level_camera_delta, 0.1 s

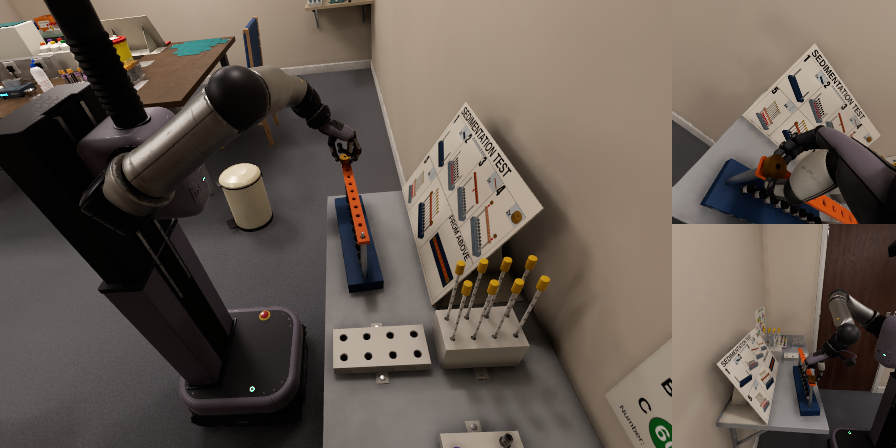R -20 461 759, -1 100 0, 98 1 -18, 23, tips 11 22 104, 20 58 105, 5 57 105, -8 34 52. Base. Camera 1437, -6 67 74, 100 9 0

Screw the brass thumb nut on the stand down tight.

R500500501499575499485t502512497i499495499m500496499r500500499 B500500500
